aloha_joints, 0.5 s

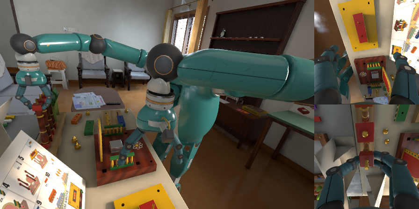R joints 109 48 -100 50 -65 84 40, 624 -262 247, 0 0 -100, -94 34 0, 26, tips 0 -22 145, 12 21 146, -12 21 146. L joints 101 76 -78 104 -76 89 20, 461 261 272, 1 0 -100, 86 -51 1, 126, tips 0 74 145, 12 -73 147, -12 -73 147. Torso joints 471. Base. Camera 673 456 539, -67 -63 -38, -72 69 12
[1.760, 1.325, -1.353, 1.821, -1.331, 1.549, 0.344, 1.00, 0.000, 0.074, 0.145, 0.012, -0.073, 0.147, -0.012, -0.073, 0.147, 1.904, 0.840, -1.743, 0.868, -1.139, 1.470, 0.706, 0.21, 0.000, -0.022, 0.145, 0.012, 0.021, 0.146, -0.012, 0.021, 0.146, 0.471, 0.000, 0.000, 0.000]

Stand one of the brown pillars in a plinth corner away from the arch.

[1.757, 1.324, -1.355, 1.820, -1.332, 1.546, 0.342, 1.00, 0.000, 0.073, 0.146, 0.012, -0.073, 0.147, -0.012, -0.073, 0.147, 2.045, 0.823, -1.735, 0.880, -1.099, 1.595, 0.668, 0.09, 0.000, 0.001, 0.135, 0.012, 0.004, 0.140, -0.012, 0.005, 0.140, 0.472, 0.000, 0.000, 0.000]
